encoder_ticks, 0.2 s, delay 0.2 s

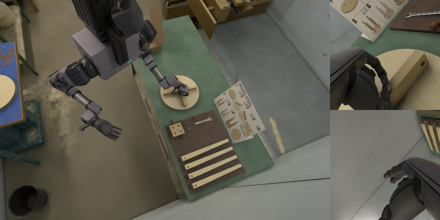R joints -50 15 135 0 25 -172, 310 -285 1374, 53 17 83, 81 18 -56, 96, tips 15 -12 123, 26 105 124, 5 106 125, -16 106 122, -40 102 103. L joints -25 9 92 -27 -45 65, 291 395 927, -1 0 -100, -72 -69 1, 1, tips 15 -34 108, 22 -56 110, 5 -44 67, -11 -40 59, -27 -38 54. Torso joints 738. Base. Camera 717 -311 2409, -26 31 -92, 67 74 5
1480,2222,3580,2050,2337,87,96,15,-12,123,26,105,124,5,106,125,-16,106,122,-40,102,103,1759,2156,3090,1736,1540,2793,1,15,-34,108,22,-56,110,5,-44,67,-11,-40,59,-27,-38,54,738,0,0,2048

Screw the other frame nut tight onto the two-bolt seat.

1480,2219,3580,2044,2338,91,96,15,-12,123,26,105,124,5,106,125,-16,106,122,-40,102,103,1716,2295,3144,2243,1710,2106,0,17,-41,105,22,-49,106,5,-45,63,-12,-42,56,-27,-39,51,738,0,0,2048
